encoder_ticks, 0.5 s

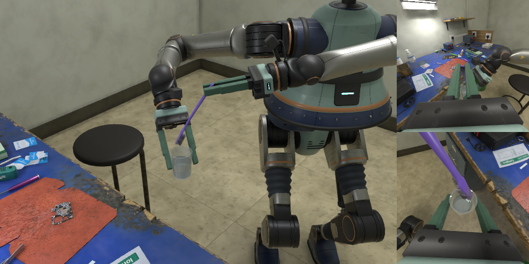R joints 113 129 -110 122 -85 54 -26, 332 -475 61, 69 19 -70, 26 -97 0, 54. L joints 107 -23 -102 72 -37 -4 -31, 322 -408 250, 2 -99 -16, -100 -2 1, 10. Torso joints 201. Camera 1141 -472 638, -85 4 -52, 6 100 -2
3328,3517,800,3436,1086,2657,1756,54,3266,1782,883,2864,1631,2000,1694,10,201

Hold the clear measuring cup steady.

3329,3517,800,3436,1087,2658,1755,49,3186,1776,873,2848,1592,1993,1660,0,201
